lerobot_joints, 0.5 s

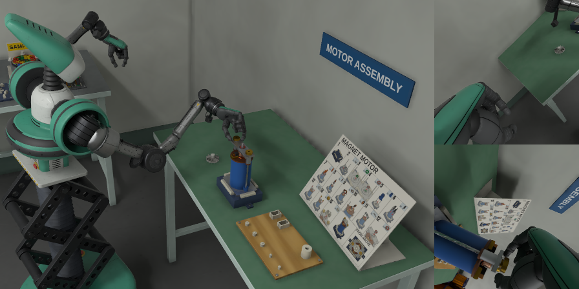R joints 52 13 -10 80 -59 -101 -21, 544 -453 228, -51 -79 -34, 84 -54 -1, 19, tips 15 23 124, 16 70 126, 6 43 74, -10 40 66, -21 39 60. L joints 84 58 -35 123 -94 101 -146, 411 184 338, -1 0 -100, -91 42 1, 8, tips 15 -31 124, 15 -63 126, 7 -44 74, -10 -40 66, -22 -39 59. Torso joints 259. Base. Camera -489 -1546 1161, 55 64 -54, 77 -63 3
{"right_j1.pos": 52.0, "right_j2.pos": 12.8, "right_j3.pos": -9.6, "right_j4.pos": 80.3, "right_j5.pos": -58.9, "right_j6.pos": -101.0, "right_j7.pos": -20.7, "right_grip.pos": 19, "right_thumb_x.pos": 15.0, "right_thumb_y.pos": 22.9, "right_thumb_z.pos": 124.2, "right_index_x.pos": 15.6, "right_index_y.pos": 69.9, "right_index_z.pos": 125.6, "right_middle_x.pos": 6.2, "right_middle_y.pos": 43.3, "right_middle_z.pos": 74.2, "right_ring_x.pos": -9.8, "right_ring_y.pos": 40.2, "right_ring_z.pos": 66.1, "right_little_x.pos": -21.1, "right_little_y.pos": 39.2, "right_little_z.pos": 59.7, "left_j1.pos": 83.7, "left_j2.pos": 57.9, "left_j3.pos": -35.2, "left_j4.pos": 123.0, "left_j5.pos": -94.0, "left_j6.pos": 101.2, "left_j7.pos": -146.4, "left_grip.pos": 8, "left_thumb_x.pos": 15.4, "left_thumb_y.pos": -31.0, "left_thumb_z.pos": 124.1, "left_index_x.pos": 15.3, "left_index_y.pos": -63.3, "left_index_z.pos": 125.5, "left_middle_x.pos": 6.7, "left_middle_y.pos": -43.9, "left_middle_z.pos": 74.3, "left_ring_x.pos": -9.7, "left_ring_y.pos": -40.3, "left_ring_z.pos": 66.2, "left_little_x.pos": -21.6, "left_little_y.pos": -39.2, "left_little_z.pos": 59.3, "t1.pos": 259.2, "forward.pos": 0.0, "left.pos": 0.0, "turn_left.pos": 0.0}

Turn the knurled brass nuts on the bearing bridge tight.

{"right_j1.pos": 34.3, "right_j2.pos": 16.9, "right_j3.pos": -2.3, "right_j4.pos": 109.1, "right_j5.pos": -38.5, "right_j6.pos": -85.2, "right_j7.pos": -38.0, "right_grip.pos": 20, "right_thumb_x.pos": 14.9, "right_thumb_y.pos": 23.1, "right_thumb_z.pos": 124.2, "right_index_x.pos": 15.5, "right_index_y.pos": 69.6, "right_index_z.pos": 125.5, "right_middle_x.pos": 6.1, "right_middle_y.pos": 43.4, "right_middle_z.pos": 74.5, "right_ring_x.pos": -9.8, "right_ring_y.pos": 40.4, "right_ring_z.pos": 65.6, "right_little_x.pos": -20.9, "right_little_y.pos": 39.1, "right_little_z.pos": 59.6, "left_j1.pos": 83.6, "left_j2.pos": 57.9, "left_j3.pos": -35.3, "left_j4.pos": 123.0, "left_j5.pos": -94.0, "left_j6.pos": 101.1, "left_j7.pos": -146.4, "left_grip.pos": 8, "left_thumb_x.pos": 15.4, "left_thumb_y.pos": -31.3, "left_thumb_z.pos": 124.2, "left_index_x.pos": 14.8, "left_index_y.pos": -62.4, "left_index_z.pos": 125.0, "left_middle_x.pos": 6.7, "left_middle_y.pos": -43.9, "left_middle_z.pos": 74.3, "left_ring_x.pos": -9.6, "left_ring_y.pos": -40.3, "left_ring_z.pos": 66.1, "left_little_x.pos": -21.2, "left_little_y.pos": -38.9, "left_little_z.pos": 58.7, "t1.pos": 259.4, "forward.pos": 0.0, "left.pos": 0.0, "turn_left.pos": 0.0}
